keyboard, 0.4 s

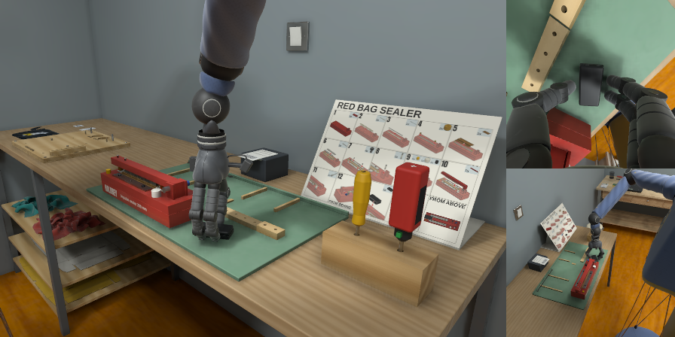R -87 373 765, -1 100 -1, -23 -1 -97, 52, tips 0 -38 176, 15 37 178, -15 37 178. Camera 406, 0 30 95, 100 0 0

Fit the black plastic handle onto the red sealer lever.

> a1 f1 x7 thumb 0 4 0 index 0 -5 0 middle 0 -5 0
